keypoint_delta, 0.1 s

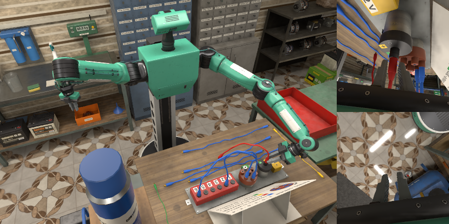R -628 888 1093, 0 100 0, 99 0 -15, 17. L 510 990 741, -69 72 11, -16 0 -99, 22. Base. Camera 1128, -2 65 76, 100 3 0

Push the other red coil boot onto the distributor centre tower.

R500500500 L506491498 B500500500
